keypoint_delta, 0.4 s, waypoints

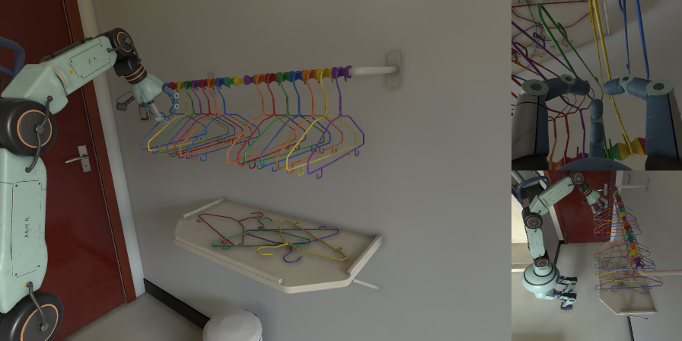R -282 84 993, 31 80 50, -11 -50 86, 22, tips 0 -18 133, 17 9 133, -16 9 132. Base. Camera 490, -2 27 96, 100 7 0

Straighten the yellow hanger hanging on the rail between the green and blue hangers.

R490488521521501477488520484t500500500i499500499m500501500 B500500500
